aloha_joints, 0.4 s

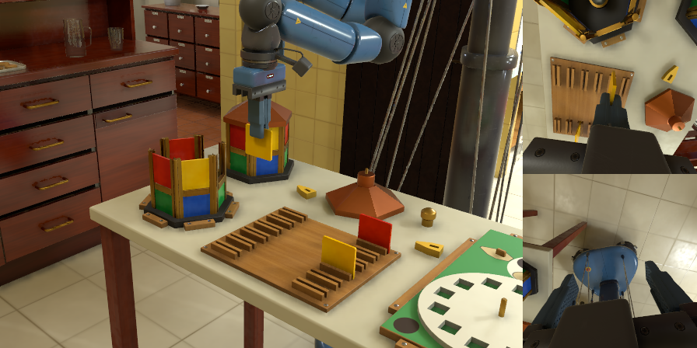R joints -17 7 107 0 -114 17, 449 -105 205, 0 0 -100, 0 -100 0, 94. L joints 54 2 109 0 -111 -78, 293 509 184, 0 0 -100, -40 -92 0, 3. Torso joints 830. Base. Camera -33 1514 526, 28 -88 -38, -95 -31 1
[0.942, 0.043, 1.903, -0.004, -1.944, -1.353, 0.03, -0.292, 0.121, 1.875, -0.001, -1.997, 0.292, 1.00, 0.830, 0.000, 0.000, 0.000]

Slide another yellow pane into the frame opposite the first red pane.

[0.696, 0.115, 1.854, 0.003, -1.967, -1.105, 0.00, -0.292, 0.121, 1.875, 0.000, -1.997, 0.292, 1.00, 0.830, 0.000, 0.000, 0.000]
